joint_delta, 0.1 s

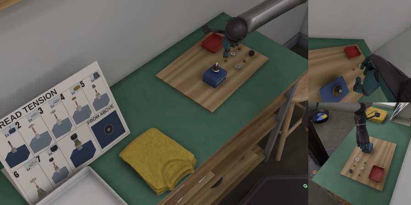R joints 41 78 63 104 62 -80 -54, 559 -46 115, 0 0 -100, 57 -82 0, 15, tips 17 26 106, 17 68 108, 6 43 74, -10 40 66, -22 39 60. Torso joints 802. Base. Camera -57 991 1186, 45 -46 -76, -72 -69 0

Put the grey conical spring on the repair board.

R436505513506525454548501t500500500i500500500m500500499r500500500l500500500 B500500500
